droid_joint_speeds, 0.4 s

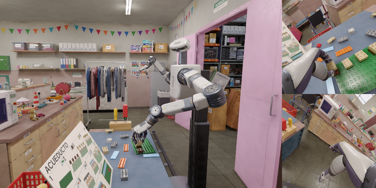R joints -44 73 89 122 92 -98 15, 339 -477 451, 0 0 -100, 100 0 0, 96, tips 15 -12 123, 21 106 124, 4 106 125, -13 107 122, -28 104 102. L joints -25 76 -4 118 37 -38 56, 430 387 92, 3 -15 -99, -99 -12 -1, 26, tips 15 -25 124, 23 -66 125, 6 -66 125, -10 -43 56, -22 -41 51. Torso joints 799. Base. Camera 491 1399 522, -7 -99 -13, -100 7 0

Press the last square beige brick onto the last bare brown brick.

[0.00, 0.00, 0.00, 0.00, 0.00, 0.00, 0.00, 0.00, 0.000, 0.000, 0.000, 0.000, 0.000, 0.000, 0.000, 0.000, 0.000, 0.000, 0.000, 0.000, 0.000, 0.000, 0.000, 0.00, -0.11, -0.08, -0.07, -0.14, 0.05, 0.01, 0.88, 0.000, 0.000, 0.000, 0.000, 0.000, 0.000, 0.000, 0.000, 0.000, 0.000, 0.000, 0.000, 0.000, 0.000, 0.000, 0.000, 0.000, 0.000, 0.000]
